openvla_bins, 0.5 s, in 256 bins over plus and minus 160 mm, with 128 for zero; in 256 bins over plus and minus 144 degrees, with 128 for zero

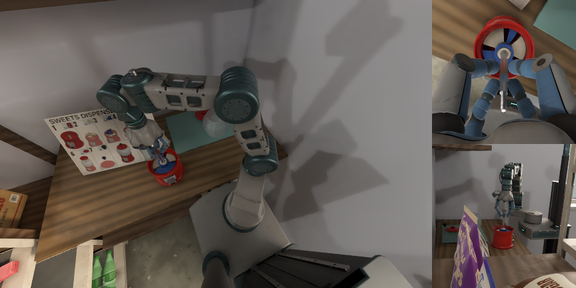R -240 24 572, 0 56 83, 100 -6 4, 26, tips 0 -22 157, 22 0 157, 0 22 158, -22 0 157. Base. Camera 706, 0 -56 -83

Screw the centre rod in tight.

128 128 128 128 100 87 41 128 128 128 128 128 128 128 128 128 128 128 128 128 128 128
